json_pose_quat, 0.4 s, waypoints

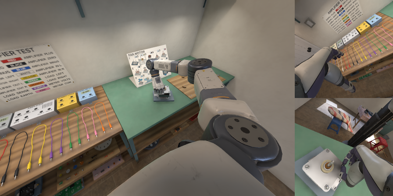R 505 -454 81, 1 -10 -99, -95 31 -5, 0, tips 18 35 106, 19 55 108, 7 44 70, -10 41 62, -22 40 56. L 380 400 386, 0 0 -100, -100 0 0, 96, tips 15 12 123, 21 -106 124, 4 -106 125, -13 -107 122, -28 -104 102. Base. Camera 114 -47 612, 55 -40 -73, -59 -81 0
{"right": {"position": [0.505, -0.454, 0.081], "rotation": [0.025, 0.586, -0.809, 0.047], "gripper": 0.000, "thumb": [0.018, 0.035, 0.106], "index": [0.019, 0.055, 0.108], "middle": [0.007, 0.044, 0.070], "ring": [-0.010, 0.041, 0.062], "little": [-0.022, 0.040, 0.056]}, "left": {"position": [0.380, 0.400, 0.386], "rotation": [0.000, 0.707, -0.707, 0.000], "gripper": 0.096, "thumb": [0.015, 0.012, 0.123], "index": [0.021, -0.106, 0.124], "middle": [0.004, -0.106, 0.125], "ring": [-0.013, -0.107, 0.122], "little": [-0.028, -0.104, 0.102]}, "base": [0.000, 0.000, 0.000]}

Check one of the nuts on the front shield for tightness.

{"right": {"position": [0.506, -0.455, 0.080], "rotation": [0.023, 0.573, -0.818, 0.046], "thumb": [0.019, 0.046, 0.101], "index": [0.021, 0.044, 0.102], "middle": [0.007, 0.044, 0.068], "ring": [-0.010, 0.041, 0.060], "little": [-0.021, 0.040, 0.055]}}
